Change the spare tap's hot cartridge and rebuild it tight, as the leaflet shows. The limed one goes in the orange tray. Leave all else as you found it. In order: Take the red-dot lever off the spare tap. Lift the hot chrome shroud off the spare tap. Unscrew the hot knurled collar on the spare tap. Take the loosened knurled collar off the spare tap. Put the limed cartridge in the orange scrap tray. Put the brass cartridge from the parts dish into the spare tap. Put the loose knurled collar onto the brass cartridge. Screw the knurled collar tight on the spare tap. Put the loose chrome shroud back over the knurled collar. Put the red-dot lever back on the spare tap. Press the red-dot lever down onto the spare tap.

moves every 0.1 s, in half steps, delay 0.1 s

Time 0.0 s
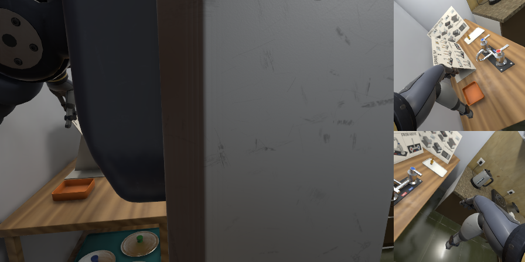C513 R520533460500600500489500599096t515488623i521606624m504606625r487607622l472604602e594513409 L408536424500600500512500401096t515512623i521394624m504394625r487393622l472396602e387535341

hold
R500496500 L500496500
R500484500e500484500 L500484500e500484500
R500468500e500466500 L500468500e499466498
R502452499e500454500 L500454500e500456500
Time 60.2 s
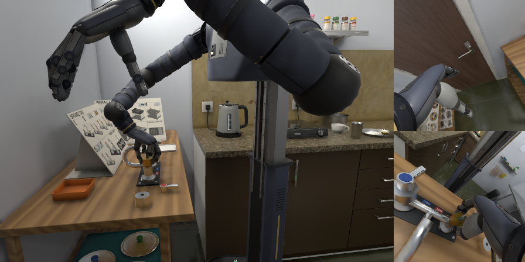C513 R452582463500600499598500521029t515524624i524568626m506568625r490542556l478542551e441505527 L466509341500600500593500537096t515512623i521394624m504394625r487393622l472396602e553509342

R502500499501388502500t501521494i498489497m499491497r500501499
R500500500503420501500t500509498i499495499m500496499
R501500497503464501500t500499500i500501500m501500500r500499500
Rt500498500i500502500m501502500r500499500
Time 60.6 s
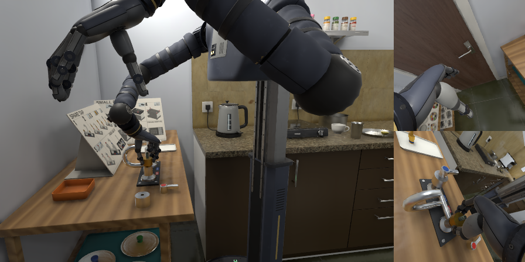C513 R452582463500600500565500576030t516523624i524569626m506569625r490543556l478542551e438501512 L466509341500600500593500537096t515512623i521394624m504394625r487393622l472396602e553509342

R500500500500498500500t500497500i500502500m500503500
Rt499496500i500503500m500503500
Rt499496500i500505500m500505500r500500503l500499502
Rt499498500m500503500r500499503l500499503
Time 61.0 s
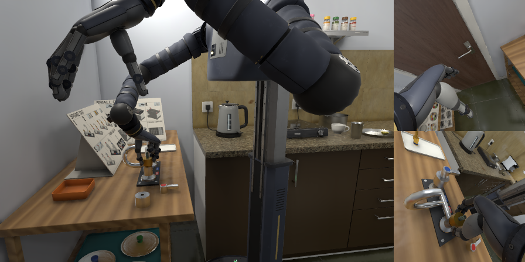C513 R452582462500600500564500577038t516519624i524572626m507572625r490542556l478541551e438501511 L466509341500600500593500537096t515512623i521394624m504394625r487393622l472396602e553509342

Rr500499507
Rl501499505
Ri500499500r500499503
Rr500500502l500499504
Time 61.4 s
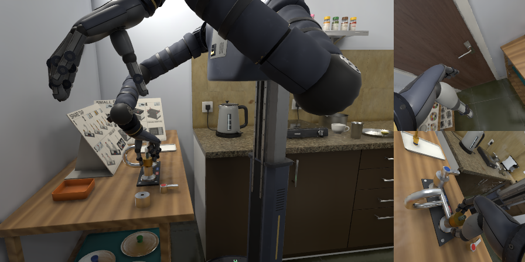C513 R452582462500600500564500577042t515518624i524576626m507575625r490540563l479540557e438501511 L466509341500600500593500537096t515512623i521394624m504394625r487393622l472396602e553509342

Rt500501500r500500502
hold
Rr500500501
R500500500500502500500
R500500500500532500500e498498516
R500500500500576500500
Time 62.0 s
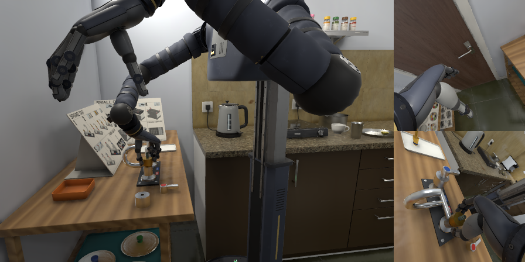C513 R452582462500600500564500577041t515519624i524575626m507575625r490540565l478539559e438501511 L466509341500600500593500537096t515512623i521394624m504394625r487393622l472396602e553509342

R499500503500604500500
R500500504500612500500
R501500502498612501500e517506593
R500500500498612501500
